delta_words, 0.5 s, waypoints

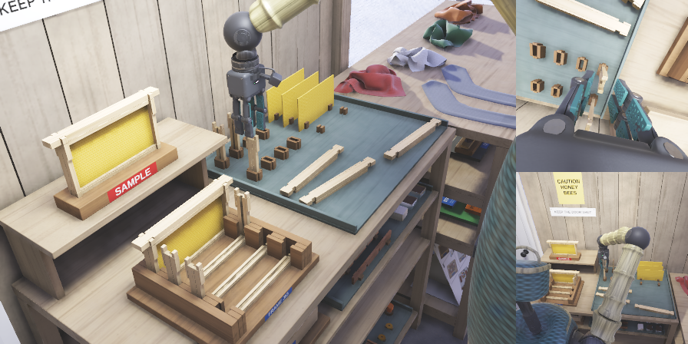R -51 589 1113, 1 100 0, -59 0 -81, 36. Base. Camera 1614, -3 55 84, 100 5 0

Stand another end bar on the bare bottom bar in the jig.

R left 1 down 39 B500500500
